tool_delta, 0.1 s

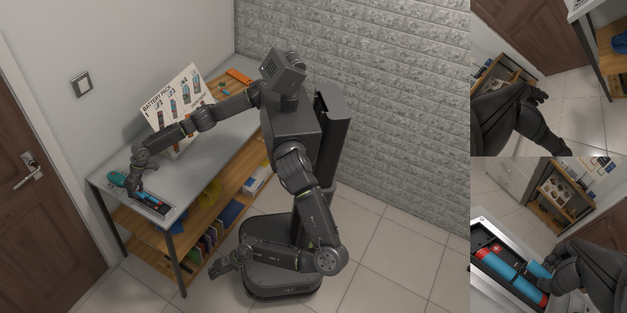R -434 1309 982, 5 100 7, -55 9 -83, 13, tips 13 26 104, 20 52 105, 6 52 105, -9 36 47, -18 35 43. L -60 1384 663, 0 100 0, 99 0 12, 81, tips 13 10 103, 18 -89 104, 3 -89 105, -11 -90 102, -24 -88 86. Base. Camera 2116, -1 74 67, 100 1 0

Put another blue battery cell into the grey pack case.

R499499500500500500487t501512496i499494498m499495498r500500500l500500500 L500500500 B500500500
